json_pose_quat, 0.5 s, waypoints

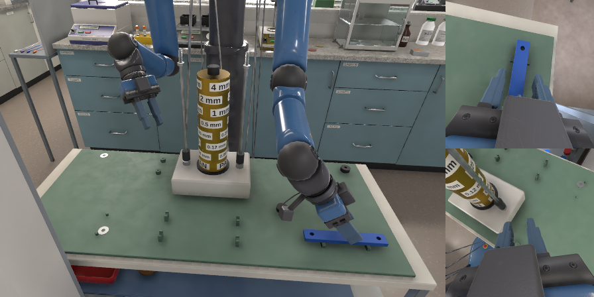R 401 -141 171, 46 45 -76, 69 -72 0, 26. L 598 362 60, -4 64 -77, 100 6 0, 48. Base. Camera 1058 124 547, -83 -9 -56, -12 99 2
{"right": {"position": [0.401, -0.141, 0.171], "rotation": [0.130, -0.871, -0.351, -0.319], "gripper": 0.026}, "left": {"position": [0.598, 0.362, 0.060], "rotation": [0.249, -0.643, -0.685, -0.235], "gripper": 0.048}, "base": [0.000, 0.000, 0.000]}

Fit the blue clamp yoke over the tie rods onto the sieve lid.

{"left": {"position": [0.598, 0.361, 0.037], "gripper": 0.008}}
